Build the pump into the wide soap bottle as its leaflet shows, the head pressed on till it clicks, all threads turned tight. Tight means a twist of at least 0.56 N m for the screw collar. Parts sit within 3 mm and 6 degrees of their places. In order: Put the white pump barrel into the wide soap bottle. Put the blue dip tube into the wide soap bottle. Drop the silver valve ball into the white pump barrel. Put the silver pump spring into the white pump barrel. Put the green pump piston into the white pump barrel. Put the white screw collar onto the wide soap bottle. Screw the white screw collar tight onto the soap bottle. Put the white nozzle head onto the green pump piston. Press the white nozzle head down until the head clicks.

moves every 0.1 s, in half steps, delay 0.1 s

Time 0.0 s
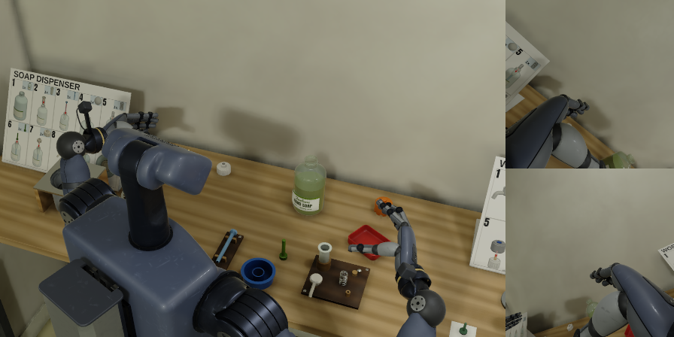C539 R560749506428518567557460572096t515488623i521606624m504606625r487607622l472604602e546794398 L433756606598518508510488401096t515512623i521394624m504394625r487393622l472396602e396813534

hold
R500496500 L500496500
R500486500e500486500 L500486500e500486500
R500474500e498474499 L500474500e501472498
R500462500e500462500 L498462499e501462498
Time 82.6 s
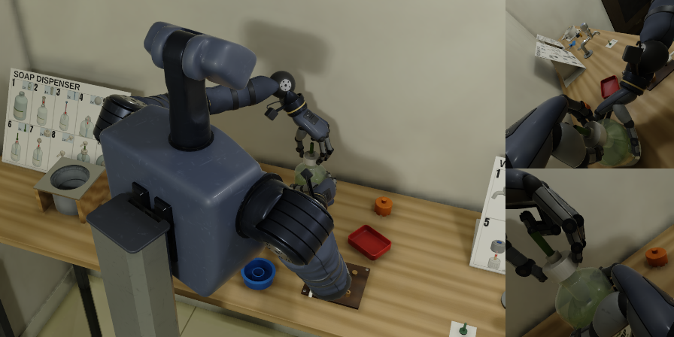C539 R538811615458542580588500547087t515497624i521603625m504596626r487598622l473594607e539770488 L539787613500600500417499555037t516480624i524429625m506428625r490457556l478458551e446739600

L502500497500608500500
L502498497500598500500
L502498497500582500500t499482496
L500498496500558500500
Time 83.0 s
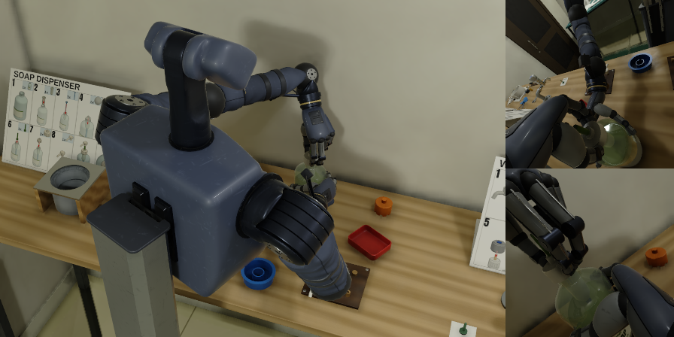C539 R538811615458542580588500547088t515497624i521603625m504596626r487598622l473594607e539770488 L539787613501600500476500597037t516480624i524429625m506429625r490457556l478458551e470730596

L500498496501528503500
L500498496501508503500
hold
hold
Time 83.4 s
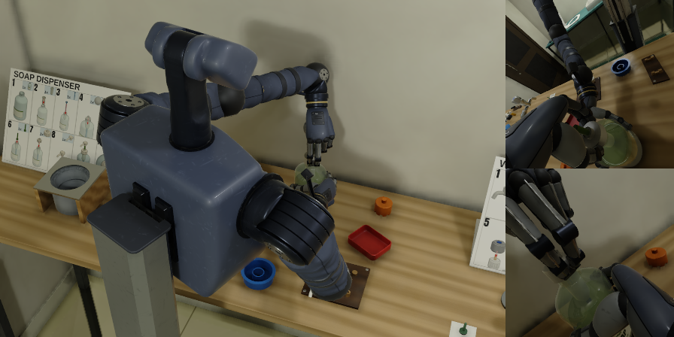C539 R538811615458542580588500547088t515497624i521603625m504596626r487598622l473594607e539770488 L539787613500600500495500600037t516481624i524429625m506429625r490457556l478458551e482723591

L500498496500496500500t499491499i499504500m500504499
L502498497500488500500t500501500i500501500m500501500
L501498498500468500500t500501500i500498500m500498500
L501500498500444500500t501502500i500497500m500497500
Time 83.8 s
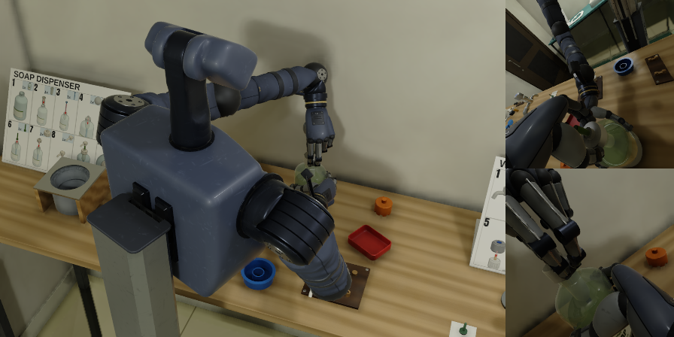C539 R538811615457542580588500547088t515497624i521603625m504596626r487598622l473594607e539770488 L539787613500600500488500599040t516483625i524429625m506428625r490457556l478458551e480725592

L498500499500420500500t500502500i500496500m500496500e390550538
L497500501500402500500t500505500i500494500m500493500r500501502l500501501
L497500501500394500500i500494500r500504503l501502505
L500500500498392499500t499501500r500501505l500501503
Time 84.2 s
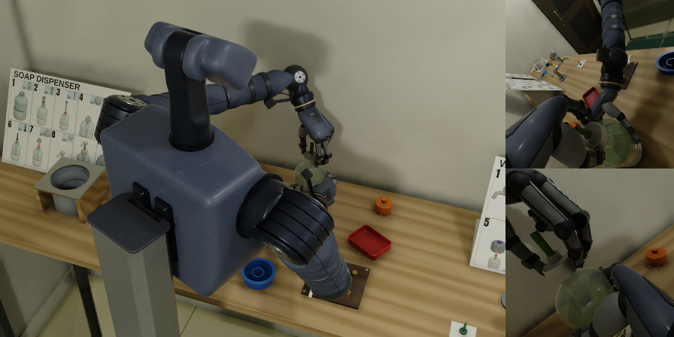C539 R538811615457542580588500547088t515497624i521603625m504596626r487598622l473594607e539770488 L539787613499600501432499573050t516487625i524423625m506422625r490458557l478459552e458734599

L501500498499396497500r500501503l501501505
L501502498501400498500r500499505l501501504e439550477
L501502498500400500500e468574452
L500502500500398500500r500499503l500500502e488568450
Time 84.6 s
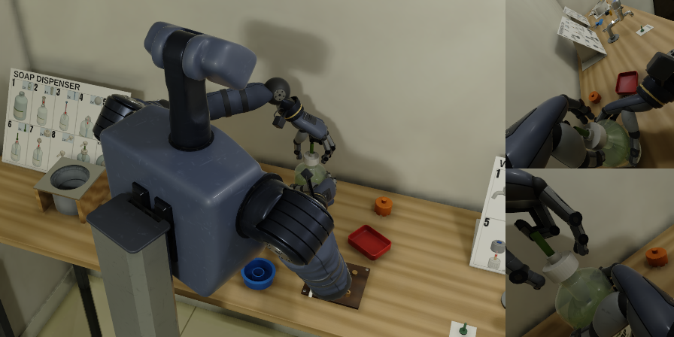C539 R538811615457542580588500547088t515497624i521603625m504596626r487598622l473594607e539770488 L539787613499600500400499506052t515487625i524420625m506420625r490459563l479460558e440743598

L501500503501396498500r500500502l500500501
L501500503503394499500
L499502502502392501500
L499500502501392503500r500501501
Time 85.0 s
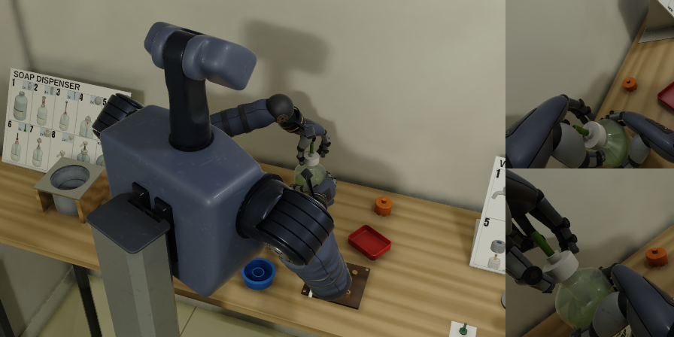C539 R538811615458542580588500547088t514497624i521603625m504596626r487598622l473594607e539770488 L539787613501600499425500434052t515487625i524420625m506420625r490459565l479461559e441755589

L500500500501402503500
L500502500501418503500
L498502499501448503500
L498500499501478503500
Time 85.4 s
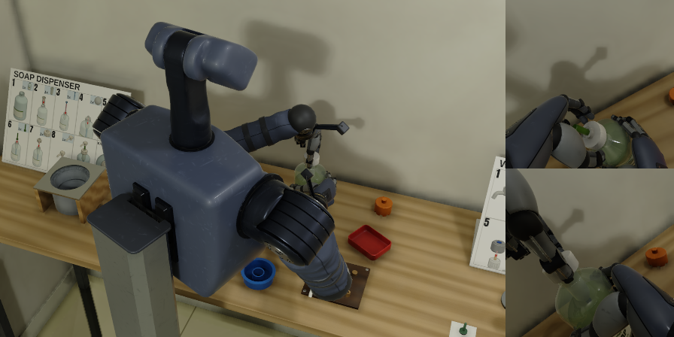C539 R538811615457542580588500547088t515497624i521603625m504596626r487598622l473594607e539770488 L539787613501600499481500402052t515487625i524420625m506420625r490460566l479461559e455760579

hold
hold
L500500500502504501500t500498500i500502500m500502500
L500500500502508501500t500490500i500510500m500510500
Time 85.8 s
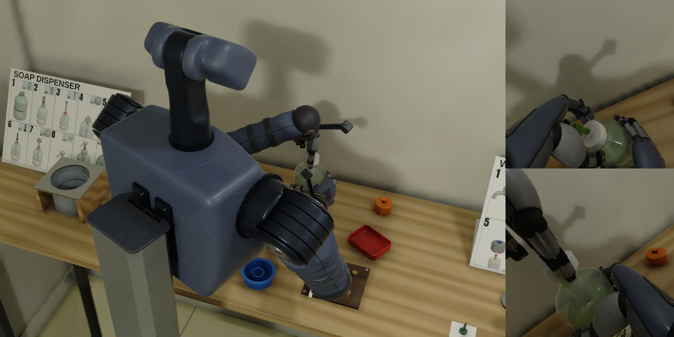C539 R538811615457542580588500547088t515497624i521603625m504596626r487598622l473594607e539770488 L539787613500600500486500401052t515487625i524420625m506420625r490460566l479461559e458760578

L500502500500510500500t500488500i500512500m500512500
L500502500500514500500t500499500i500501500m500501500
L498500499500532500500t500495499i499501500m500501499r500500499
L500502500499554502500t501488497i499504499m500504498r500500497l500500497
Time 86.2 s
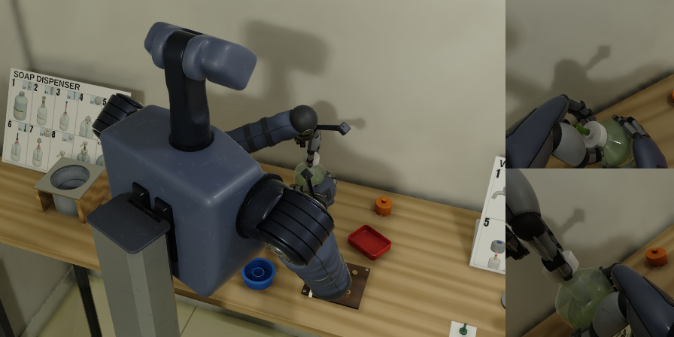C539 R538811615457542580588500547088t514497624i521603625m504596626r487598622l473594607e539770488 L539787613500600500476500403041t515482625i524426626m506426626r490460566l479461559e456760579

L500500500500580500500t501483496i499508498m500508497e438484539
L500500500498598499500r500500497l501500497
L500500500498604499500t500483496i500509498m500510497r500500497l501499498
L500500500498606499500m500509498r500500497l501499498
